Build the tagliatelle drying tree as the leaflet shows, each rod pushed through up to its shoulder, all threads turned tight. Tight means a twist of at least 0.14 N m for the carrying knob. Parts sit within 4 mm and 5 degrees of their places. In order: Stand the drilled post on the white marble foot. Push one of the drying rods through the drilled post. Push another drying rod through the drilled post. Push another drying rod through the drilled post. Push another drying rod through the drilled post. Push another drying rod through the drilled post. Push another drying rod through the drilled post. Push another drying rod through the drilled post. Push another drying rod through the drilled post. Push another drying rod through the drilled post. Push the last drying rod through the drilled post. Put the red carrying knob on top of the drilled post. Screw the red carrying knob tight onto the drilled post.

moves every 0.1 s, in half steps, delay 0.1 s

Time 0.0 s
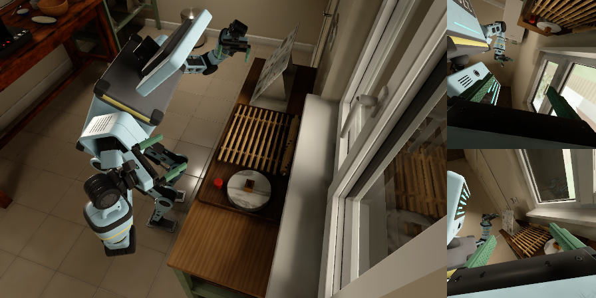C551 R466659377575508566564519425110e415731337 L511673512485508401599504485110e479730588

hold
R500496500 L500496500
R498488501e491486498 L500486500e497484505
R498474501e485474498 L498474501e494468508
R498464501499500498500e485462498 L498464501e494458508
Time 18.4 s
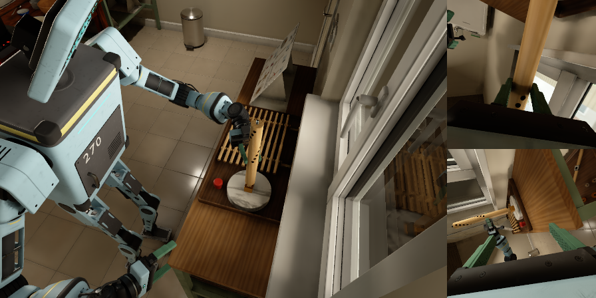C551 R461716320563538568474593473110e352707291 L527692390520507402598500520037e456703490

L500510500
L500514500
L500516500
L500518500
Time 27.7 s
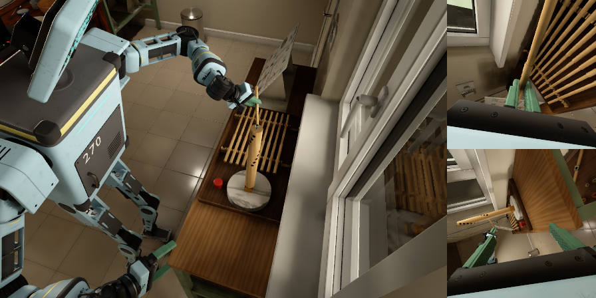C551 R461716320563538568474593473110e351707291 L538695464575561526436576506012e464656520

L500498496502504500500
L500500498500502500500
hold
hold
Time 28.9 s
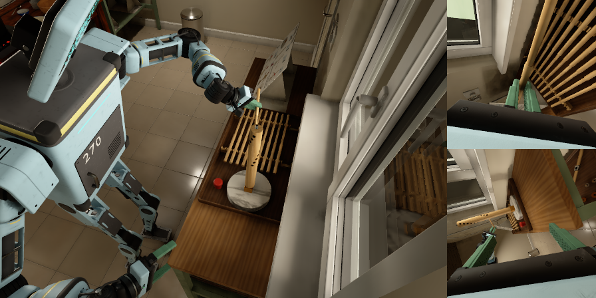C551 R461716320563538568474593473110e351707291 L538694458577560524437577511012e466656517

hold
L500500498500500500500
hold
hold
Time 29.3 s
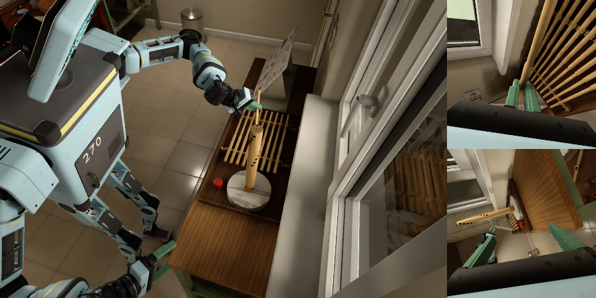C551 R461716320563538568474593473110e351707291 L538694457577560524437577511012e467657516

hold
L498500492
L496500480
L495500462
L493500448
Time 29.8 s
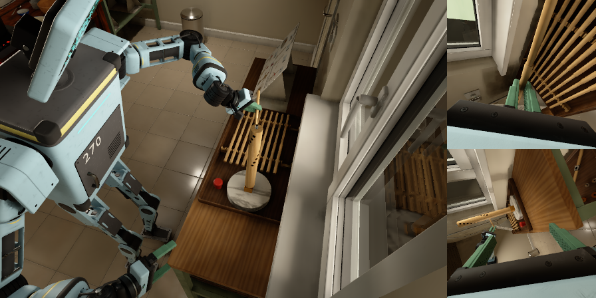C551 R461716320563538568474593473110e351707291 L537694455577560524437577511012e468657514

L491500440
L489502438e529504449
L489502436
L491500436
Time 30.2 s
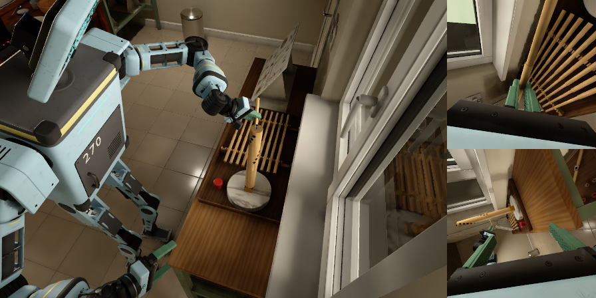C551 R461716320563538568474593473110e351707291 L535694442577560524437577511012e474659504

L491500436
L491500436
L491500438
L491500440
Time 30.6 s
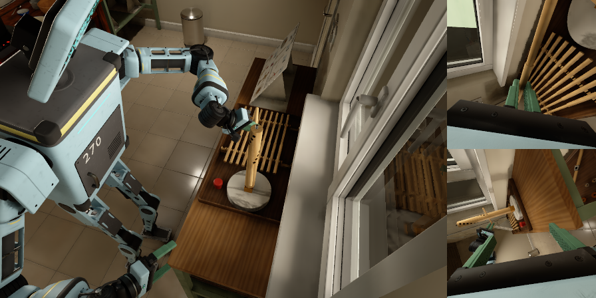C551 R461716320563538568474593473110e351707291 L533695428576560524437577511012e480661492

L491500446
L491502452e511498454
L493502460
L495500466
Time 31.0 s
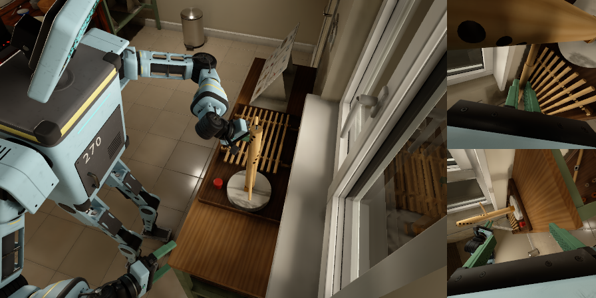C551 R461716320563538568474593473110e351707291 L532695416576560524437577511012e483662480

L497500472
L497500478
L498500486
L498500490
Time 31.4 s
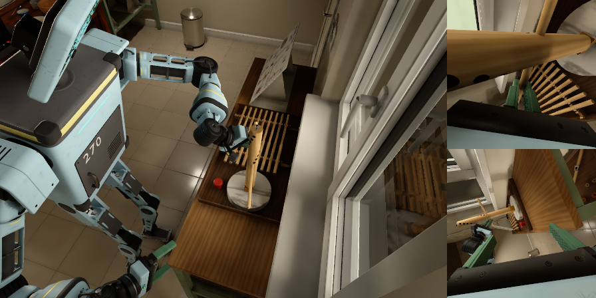C551 R461716320563538568474593473110e351707291 L531695410576560524437577511012e484662474

hold
hold
hold
L500500504
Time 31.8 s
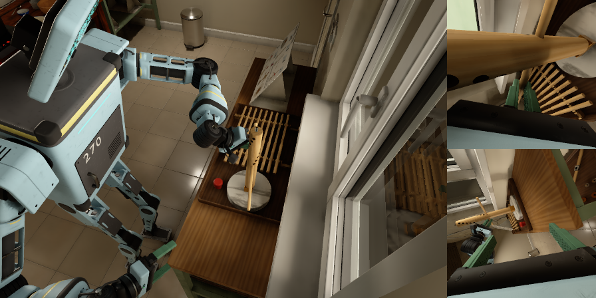C551 R461716320563538568474593473110e351707291 L531695409577560524437577511012e484662473

L500500508
L502500508
L502500506
hold
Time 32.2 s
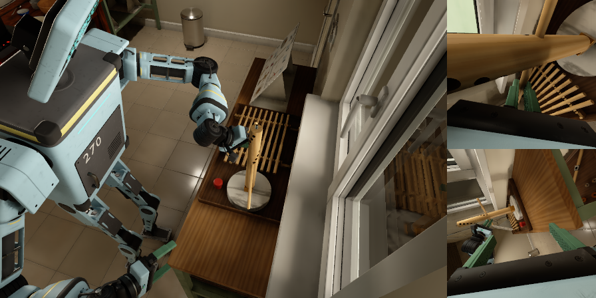C551 R461716320563538568474593473110e351707291 L531695410576560524437577511012e484662474

L500500500500500500510
hold
hold
hold
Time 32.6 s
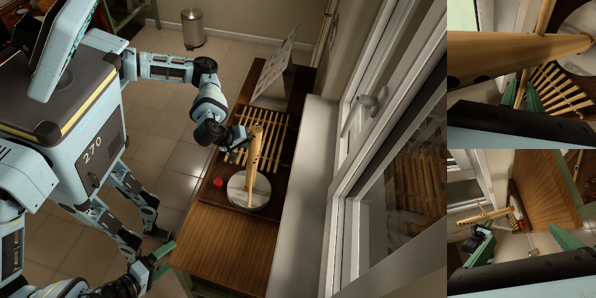C551 R461716320563538568474593473110e351707291 L531695410576560524437577511022e483662474

L496498500
L488490496
L480480500
L491464526494494498500
L509450558484486498500
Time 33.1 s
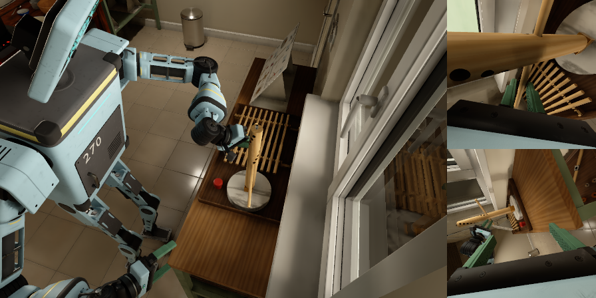C551 R461716320563538568474593473110e351707291 L528693410576560524437577511022e484662474

L518452578472480499500
L518462582462476499500
L508478572456472499500
L499490556454472499500e474506565
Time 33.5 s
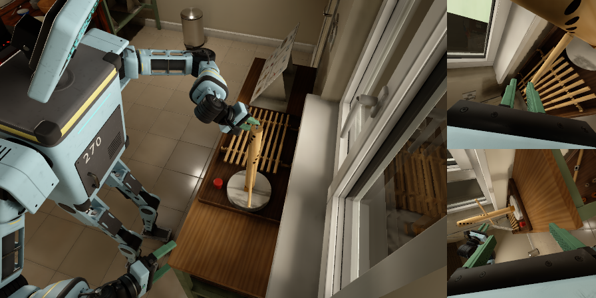C551 R461716320563538568474593473110e351707291 L531683425574564522438577487022e481660489

L493502542452474497500
L487508532450476497500
L483516524450478497500
L482516518450480495500
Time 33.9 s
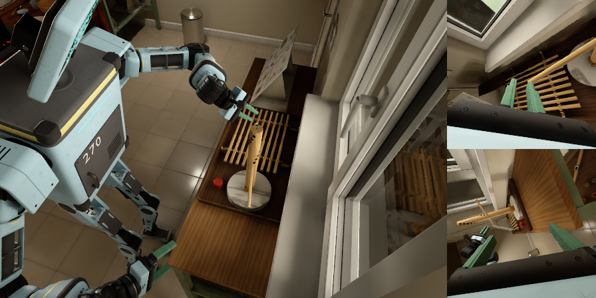C551 R461716320563538568474593473110e351707291 L530683435571569512445565448022e475663502

L478520513450478493500
L478522511452478491500
L478526509454478491500
L476528507454476491500
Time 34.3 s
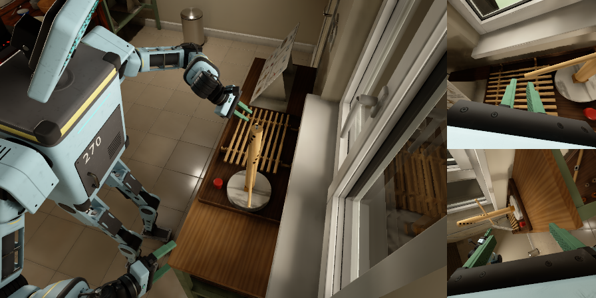C551 R461716320563538568474593473110e351707291 L525687438574567498459542419022e466669512

L476528507456474491500
L476530507458472491500e467522523
L474534507460470493500e472524517
L474538507460468495500
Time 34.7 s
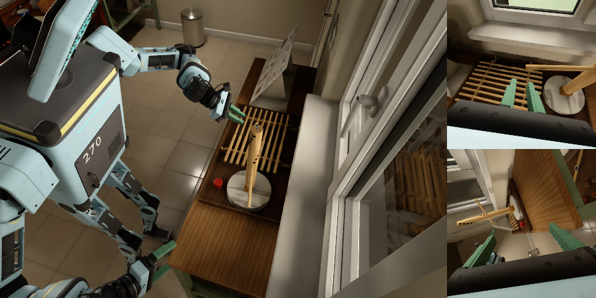C551 R461716320563538568474593473110e351707291 L520693440579560491479514403022e458674519

L474540507462466497500
L474542509464464499500
L474548509462462503500
L474550509462462507500
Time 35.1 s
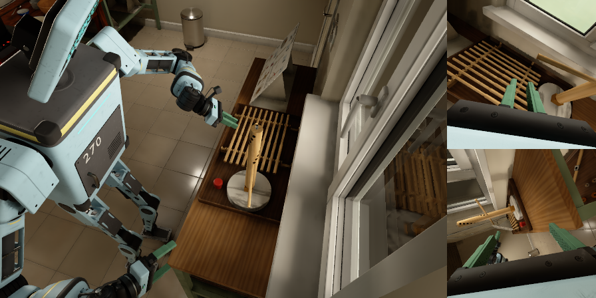C551 R461716320563538568474593473110e351707291 L514702442582557495504485401022e452682520

L474552511462462509500
L476552511464464511500e476530495
L480554512462464513500e474524501
L482554512460466513500
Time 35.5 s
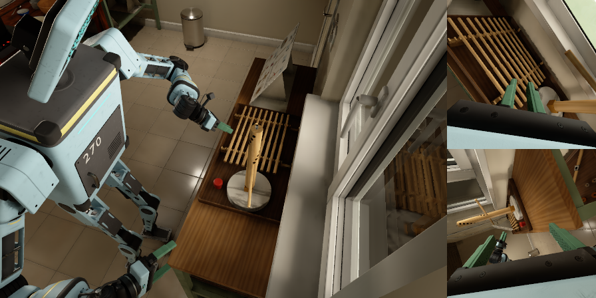C551 R461716320563538568474593473110e351707291 L508713444579562501533459415022e447690518

L486554514458468511500
L490554516458468509500
L498550516458470507500
L502548516460472505500
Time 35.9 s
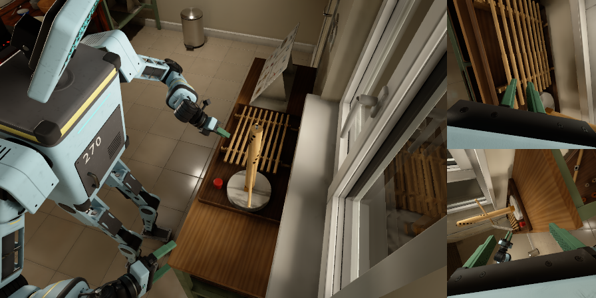C551 R461716320563538568474593473110e351707291 L505725447573569499556440443022e439695520

L506536514466474501500e472504513
L508526512472478499500
L508516506480486498500
L506510502488492498500
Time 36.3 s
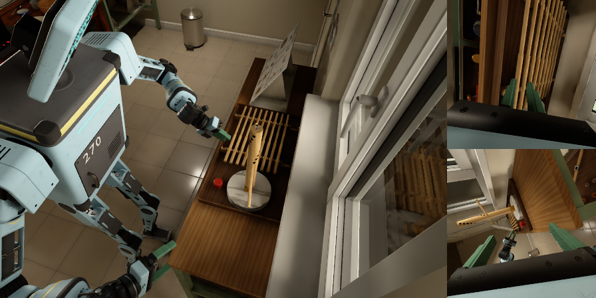C551 R461716320563538568474593473110e351707291 L506733450572569495566430473022e432696522

hold
hold
hold
L504508500
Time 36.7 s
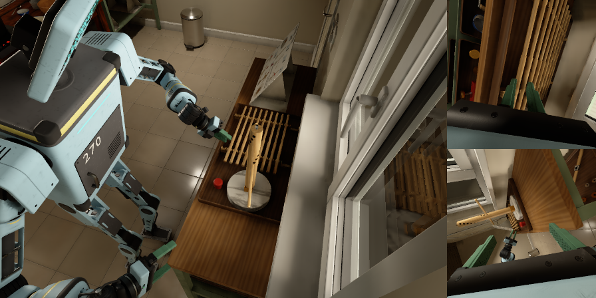C551 R461716320563538568474593473110e351707291 L507734450573568494566428479022e431697522

L508516498
L512522496
L516524496
L516524500
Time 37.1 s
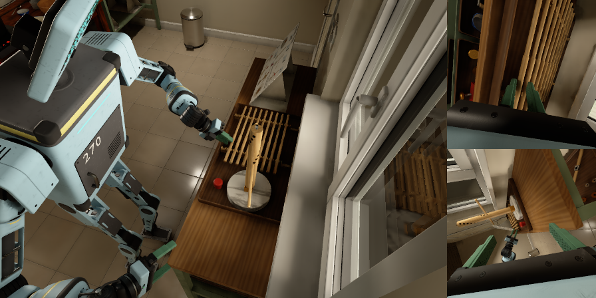C551 R461716320563538568474593473110e351707291 L509738450573568494566428479022e431698521

L514518498
L512510498
L508506500
hold
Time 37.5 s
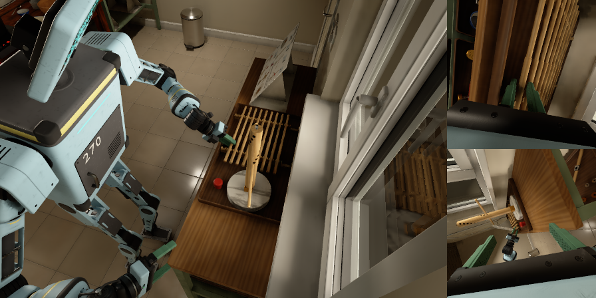C551 R461716320563538568474593473110e351707291 L512741450573568494566428479022e431700519

L500500500500500500478
L500500500
hold
hold
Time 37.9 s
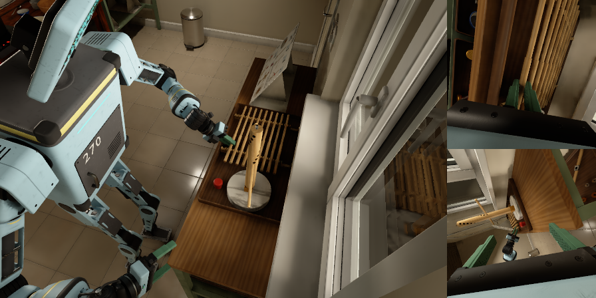C551 R461716320563538568474593473110e351707291 L512742450573568494566428479012e431700519

L500498500
L500490500
L500480500502500500500
L502472502510508500500
L504468502520518498500e524474513
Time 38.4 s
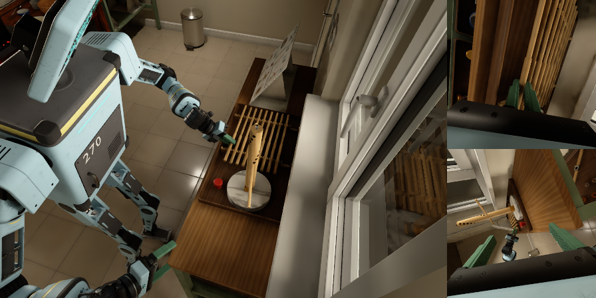C551 R461716320563538568474593473110e351707291 L512740450573568494566428478012e432700519

L508464504528526499500e532466517
L510460506534530499500e532462517
L512456508538534499500
L514454508538536497500
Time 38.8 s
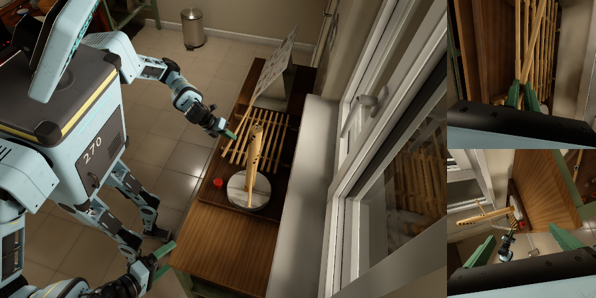C551 R461716320563538568474593473110e351707291 L513732451573568495559434453012e438693522

L514456510538536499500
L512454512538538499500
L512454512538536499500
L510458510538536499500
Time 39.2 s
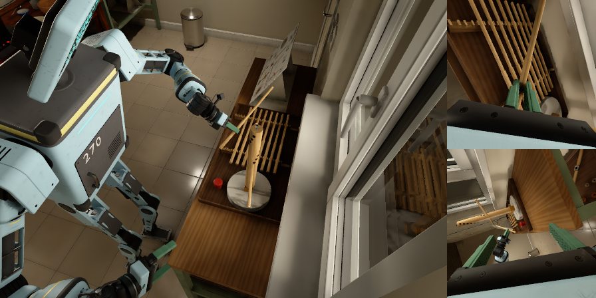C551 R461716320563538568474593473110e351707291 L516722453573569494539452422012e443683526

L510458512538536499500
L508458512538536499500
L506460512538534499500
L506460512538534499500
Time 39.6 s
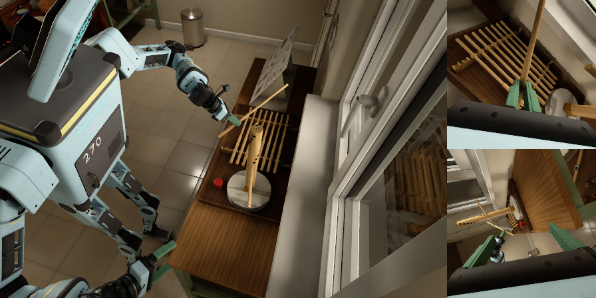C551 R461716320563538568474593473110e351707291 L518712456572569495515477404012e446675529

L506462512540534497500
L504464514540534497500
L502466512540534497500
L500468512540534497500
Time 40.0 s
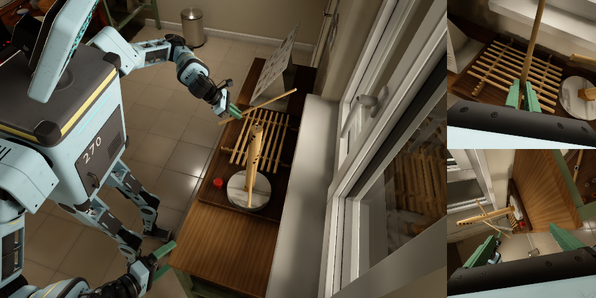C551 R461716320563538568474593473110e351707291 L519704459572569497489507401012e447669530

L498470512540534497500
L498470512538536497500
L498472512538536495500
L496476510538534495500
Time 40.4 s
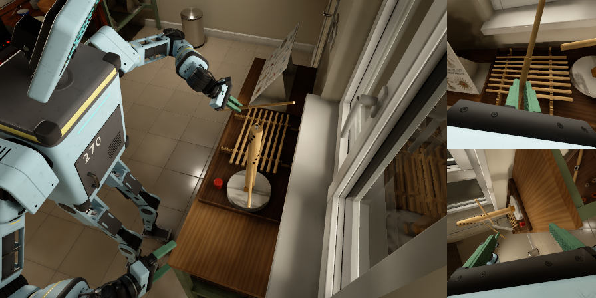C551 R461716320563538568474593473110e351707291 L519697461574568498464537414012e447663533

L494478508538534495500
L492482506540536497500
L492482506540536497500
L490486504538536497500
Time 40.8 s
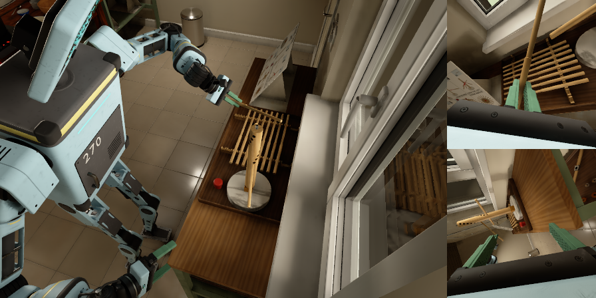C551 R461716320563538568474593473110e351707291 L518692463576565498446560441012e445659535

L490490502536534497500
L492494500532528497500
L494496498526524497500
L496498496520518498500
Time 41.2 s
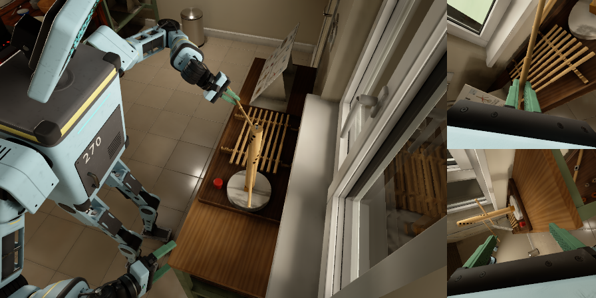C551 R461716320563538568474593473110e351707291 L516690463577564497437574475012e443656536

L498498494514512498500
L500500494508508500500
hold
hold
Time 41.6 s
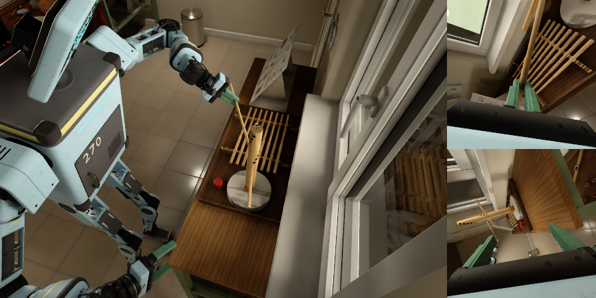C551 R461716320563538568474593473110e351707291 L515690462577564496436576490012e443656536

hold
L502498496
L506498490502500500500e514500492
L506498484e518506488
L506498482
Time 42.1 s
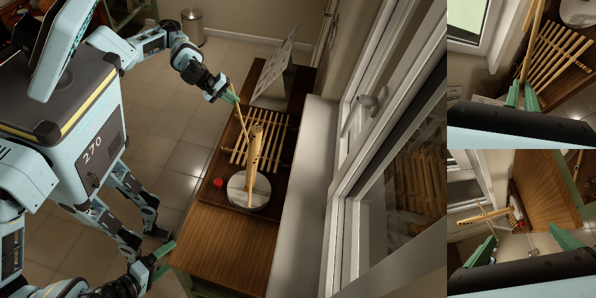C551 R461716320563538568474593473110e351707291 L516690461577564496436576491012e445656535

L504500482
L504500482
L502500484
L502500488
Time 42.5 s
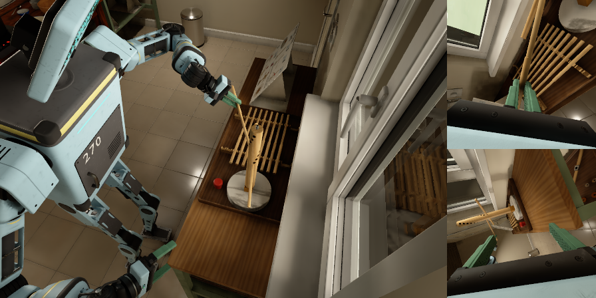C551 R461716320563538568474593473110e351707291 L517689457577564496436576491012e449659532

L502500494
hold
hold
L500500490
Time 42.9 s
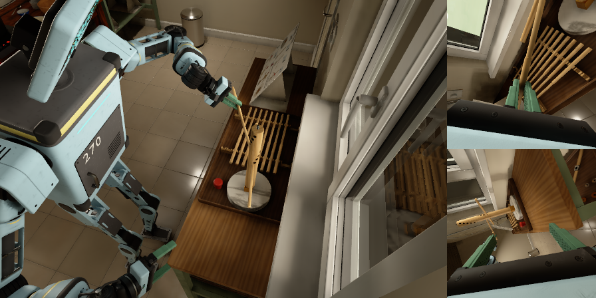C551 R461716320563538568474593473110e351707291 L517689456577564496436576491012e450660531

L502500480
L507502464
L509502448
L509502438
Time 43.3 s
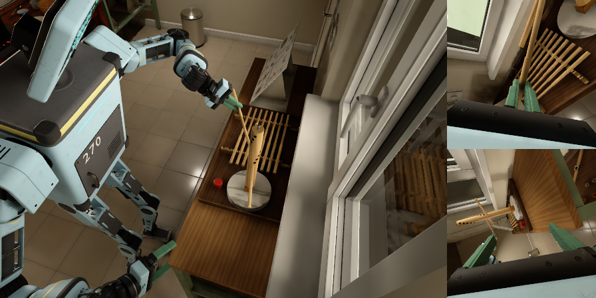C551 R461716320563538568474593473110e351707291 L518689452577564496436576491012e454663527

L509500438
L509500436
L511500436500502498500
L511502436
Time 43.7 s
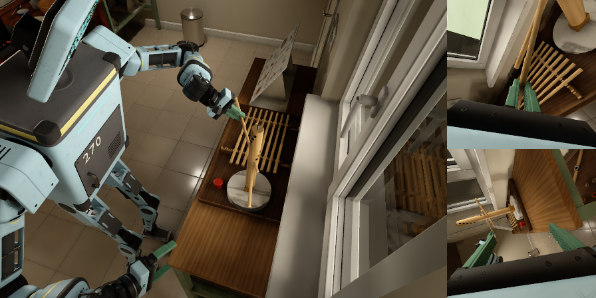C551 R461716320563538568474593473110e351707291 L520690438577564496436576491012e464670514

L509502436
L509500438
L509500440e529504443
L509500446
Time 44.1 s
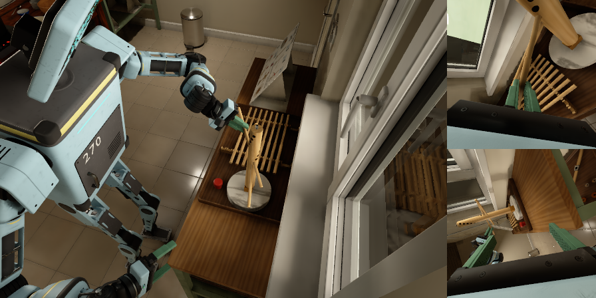C551 R461716320563538568474593473110e351707291 L522690424577563496437577492012e471674501

L507500452
L507500460
L505502464
L503502472
